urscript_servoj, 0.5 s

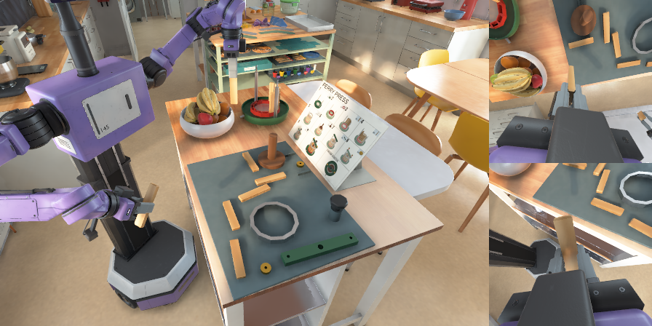R joints 100 78 76 115 -30 -72 -45, 442 -199 1075, 0 70 -71, 100 0 0, 26. L joints 154 56 53 100 -7 -132 113, 435 304 1290, 0 0 -100, 47 -88 0, 11. Torso joints 828. Base. Camera 970 -513 1674, -40 66 -64, 86 51 -1
servoj([1.7481, 1.3632, 1.3199, 2.0129, -0.5233, -1.2559, -0.7893]) # right
rq_move(184) # right
servoj([2.6947, 0.9847, 0.9285, 1.7414, -0.1224, -2.3015, 1.9670]) # left
rq_move(225) # left
set_torso([0.828])
set_base([0.000, 0.000, 0.0000])

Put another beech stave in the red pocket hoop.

servoj([1.7498, 1.3688, 1.3197, 2.0168, -0.5237, -1.2573, -0.7887]) # right
rq_move(252) # right
servoj([2.6915, 0.9798, 0.9290, 1.7364, -0.1232, -2.2990, 1.9639]) # left
rq_move(255) # left
set_base([0.000, 0.000, 0.0222])
